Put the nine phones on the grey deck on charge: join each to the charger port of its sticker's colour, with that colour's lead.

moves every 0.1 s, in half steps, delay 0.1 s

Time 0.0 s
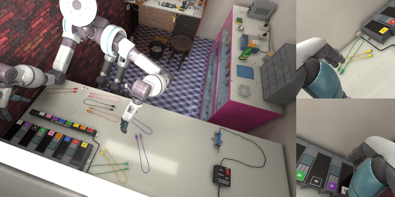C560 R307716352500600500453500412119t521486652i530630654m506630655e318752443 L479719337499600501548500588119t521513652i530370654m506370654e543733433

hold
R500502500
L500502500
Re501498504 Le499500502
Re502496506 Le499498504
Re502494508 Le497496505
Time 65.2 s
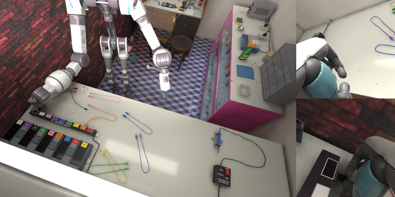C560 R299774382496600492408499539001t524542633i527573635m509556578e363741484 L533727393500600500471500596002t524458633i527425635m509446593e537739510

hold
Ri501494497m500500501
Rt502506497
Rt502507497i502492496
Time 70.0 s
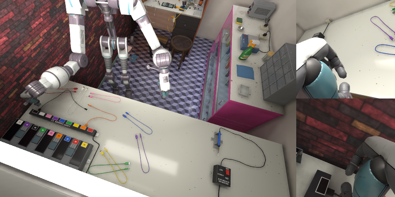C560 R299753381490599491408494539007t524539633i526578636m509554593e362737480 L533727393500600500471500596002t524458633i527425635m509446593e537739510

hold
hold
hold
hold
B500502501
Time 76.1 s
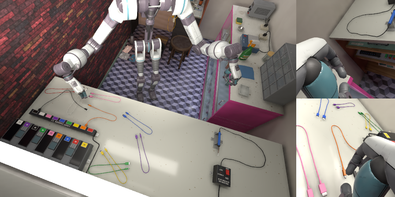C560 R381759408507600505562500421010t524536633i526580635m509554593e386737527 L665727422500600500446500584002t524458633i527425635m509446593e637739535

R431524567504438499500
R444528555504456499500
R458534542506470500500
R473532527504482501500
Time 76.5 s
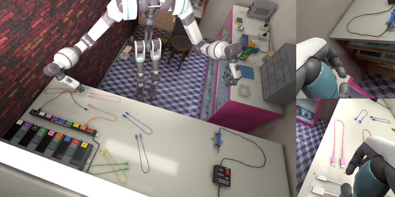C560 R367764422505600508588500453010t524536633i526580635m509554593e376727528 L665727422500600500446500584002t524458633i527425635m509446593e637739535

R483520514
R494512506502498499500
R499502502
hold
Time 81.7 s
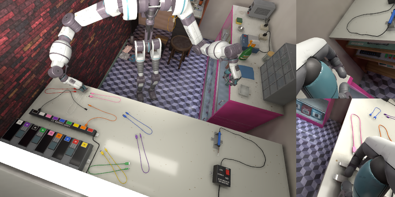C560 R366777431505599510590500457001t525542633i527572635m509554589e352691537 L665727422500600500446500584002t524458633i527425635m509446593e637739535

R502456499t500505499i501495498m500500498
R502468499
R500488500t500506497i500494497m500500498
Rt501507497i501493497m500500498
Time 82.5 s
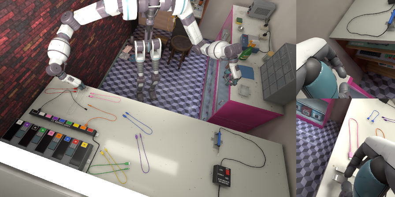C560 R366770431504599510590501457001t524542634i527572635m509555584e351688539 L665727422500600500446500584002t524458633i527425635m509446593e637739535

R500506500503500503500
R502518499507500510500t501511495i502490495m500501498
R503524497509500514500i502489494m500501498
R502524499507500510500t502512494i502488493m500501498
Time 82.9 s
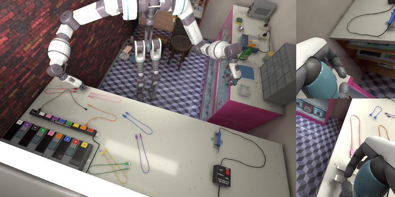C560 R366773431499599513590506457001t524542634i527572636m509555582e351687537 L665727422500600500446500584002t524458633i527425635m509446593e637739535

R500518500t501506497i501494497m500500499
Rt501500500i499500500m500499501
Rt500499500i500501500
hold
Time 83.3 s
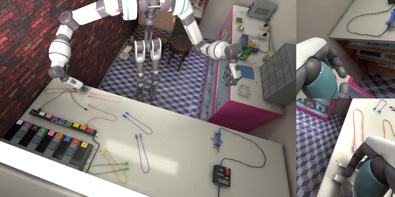C560 R366776431496599516590510457001t524542634i527572636m509555581e350685535 L665727422500600500446500584002t524458633i527425635m509446593e637739535

Rt500498500i500502500
Rt500496500i499505500m500500505
Rt500495500i499507500m500500507
Rt500497500m500500508
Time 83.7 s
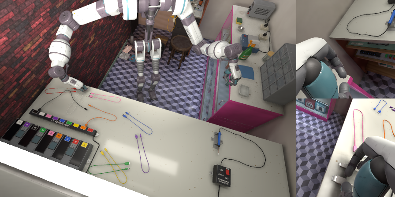C560 R366776431496599516590510457007t524538634i527577636m509554586e350685535 L665727422500600500446500584002t524458633i527425635m509446593e637739535

Rm500500506
hold
R499488496498500499500i499500499
R496468489496500495500m500500501e498494501
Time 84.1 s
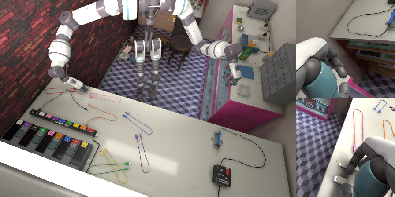C560 R366775431497599515590510457010t524537634i527580636m509554592e350685535 L665727422500600500446500584002t524458633i527425635m509446593e637739535

R492458481495502491500e498492499
R487464472493502490500
R489482478493502492500
hold
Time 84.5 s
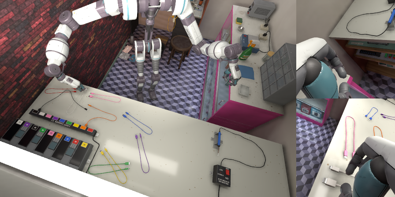C560 R364768426503599511590502456010t524537634i526580635m509554592e350685534 L665728422500600500446500584002t524458633i527425635m509446593e637740535

R499500498499500498500
R500500500
hold
R502504506
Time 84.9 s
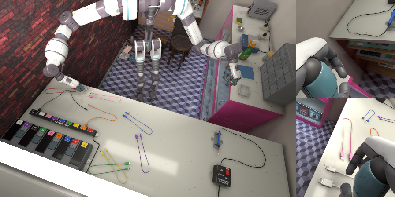C560 R364767425504599510590500456010t524537634i526580635m509554592e350686534 L665727422500600500446500584002t524458633i527425635m509446593e637739535

R505514515
R505524524501498502500
R506530525
R507532523501498502500
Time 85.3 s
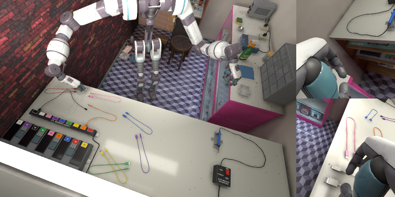C560 R365771429503599510590501456010t524537634i526580635m509554592e351687536 L665727422500600500446500584002t524458633i527425635m509446593e637739535

R505530515
R502524508
R501518504
R497512503
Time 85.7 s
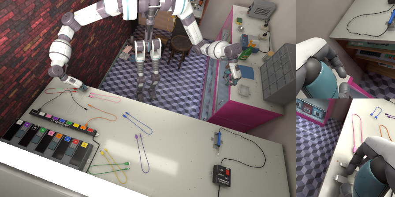C560 R366777432503599510590502457010t524537634i526580635m509554592e352690538 L665727422500600500446500584002t524458633i527425635m509446593e637739535

R492506502
R492508502
R498508501i500500501
R502508499
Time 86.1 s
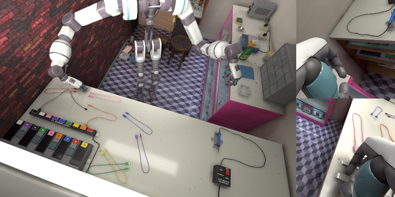C560 R365777432503599510590501457010t524537634i526580635m509554592e352690538 L665727422500600500446500584002t524458633i527425635m509446593e637739535

hold
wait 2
Ri499502502
hold
hold
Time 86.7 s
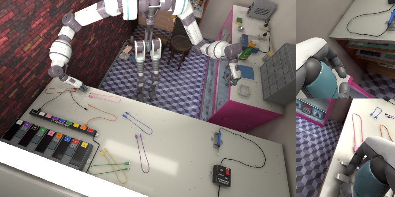C560 R365777432504599510590501457009t524537634i526579635m509554592e352691538 L665727422500600500446500584002t524458633i527425635m509446593e637740535

R499510498t500503500i500498501
Rt500502499i500499500
Rt501505497i501496498m500500498e497492497
Rt501509496i502492497m500499496
R500508500t501511496i502491496
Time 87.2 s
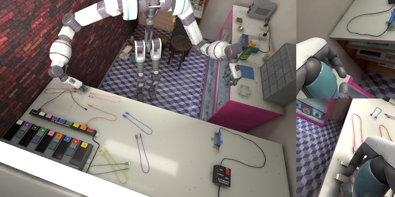C560 R365777431504599509590501457005t524540633i527576634m509554592e352690538 L665727422500600500446500584002t524458633i527425635m509446593e637740535

Rt501508497i501493498m500500496
Rt500505498i500496499m500500496
Rt500503499i500497500m500500496
Rt500502499i500498500m500500496
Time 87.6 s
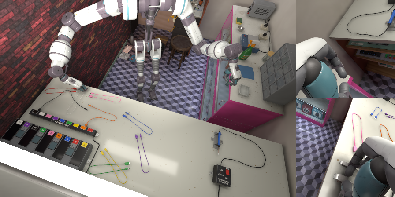C560 R366777431504599510590501457001t524542632i527574633m509554586e352690538 L665727422500600500446500584002t524458633i527425635m509446593e637740535

Rt501506498i501495499m500500496
Rt501509496i501492497m500500497
Rm500501497
R499506502t501511495i501491496
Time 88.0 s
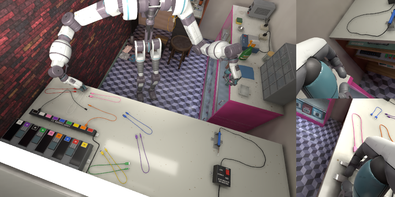C560 R366777431503599510590501457001t524542632i527573634m509554582e352690538 L665727422500600500446500584002t524458633i527425635m509446593e637739535

R498502501m500501498
R498496501i502490496m500501499
R498478501m500501499
R500458500
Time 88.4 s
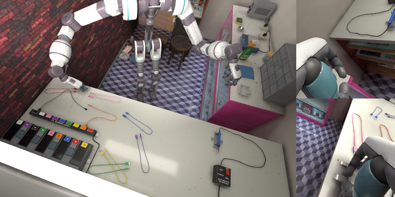C560 R365777432503599510590501457001t524542632i527573634m509555579e352690538 L665727422500600500446500584002t524458633i527425635m509446593e637740535

R502462501t501509496i501492496
R501482502t501506498i501495497m500500499
Rt501505499i501496498
R499502498
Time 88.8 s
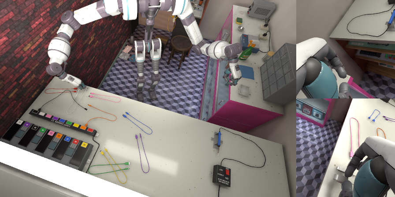C560 R365770432503599510590502457002t524542633i527573635m509556579e351688540 L665727422500600500446500584002t524458633i527425635m509446593e637739535

Ri500496498
R499486496t500505498
R497462490e494484494
R495434485500508500500e490474503
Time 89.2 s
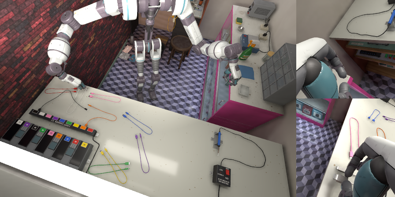C560 R365769431503599510590502457002t525542633i527573635m509556578e351687539 L664727422500600500446500584002t524458633i527425635m509446593e637739535

R494414481498520501500
R495400483492540507500m500500501
R495376478481558512500t501506497i501495498
R495374485472568513500t501507496i501494497e519518597
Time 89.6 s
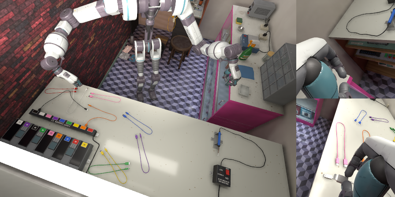C560 R364752427502600507582502443002t524543633i527573635m509556578e350685544 L665727422500600500446500584002t524458633i527425635m509446593e637740535

R496380489467574510500t501508496i501493497
R496388489466578506500t502509496i502491496
R498396488465578502500t502511495i502490495
R498402488462576499500
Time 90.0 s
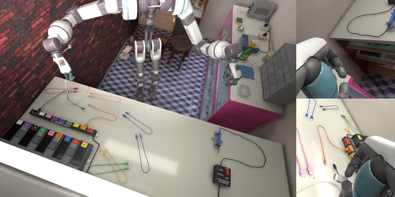C560 R362723423492598485534489407001t525543633i527573635m509556579e357691566 L665727422500600500447500584002t524458633i527425635m509446593e637739535

R498406488459574496500t501511494
R499408490458574494500t501513494i502489494
R499408490456572493500
R498410488455570489500
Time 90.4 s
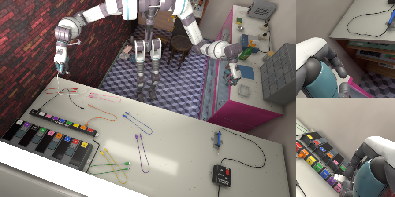C560 R361702420481592464481461410001t524543633i527573635m509556579e366709566 L665727422500600500446500584002t524458633i527425635m509446593e637739535

R497412484454570485500
R498414480453568483500
R499416477453564483500
R500420473452560481500e513528377
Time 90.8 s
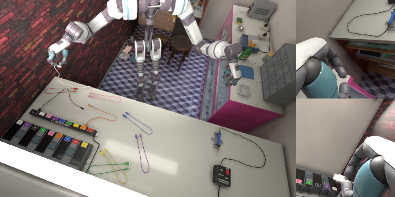C560 R360685417471581449442443442001t524543633i527573635m509556579e373723552 L665727422500600500446500584002t524458633i527425635m509446593e637739535

R499422469454554481500e501504374
R498426467458550479500e499492366
R499432463466544477500e500478362
R497440457475538474500e498464363
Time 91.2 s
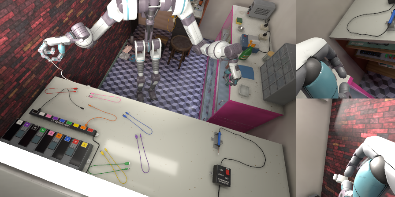C560 R359667410460567437418443491001t524543633i527573635m509556579e376727526 L665727422500600500446500584002t524458633i527425635m509446593e637739535

R497440457477534473500e499454368
R497448457482530476500e502452382
R497452457483526478500e505452394
R497454457483524480500e515458399
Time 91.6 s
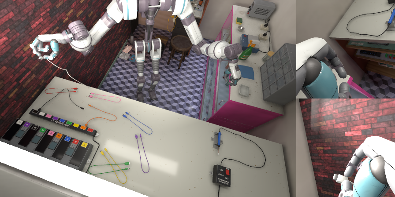C560 R359654401456564436411461522001t524543633i527573635m509556579e376718498 L665728422500600500446500584002t524458633i527425635m509446593e637739535

R495458457486522481500e541476395
R497460457488518483500e569492389
R499466454490514486500e577496397
R500474458493512490500e561492421
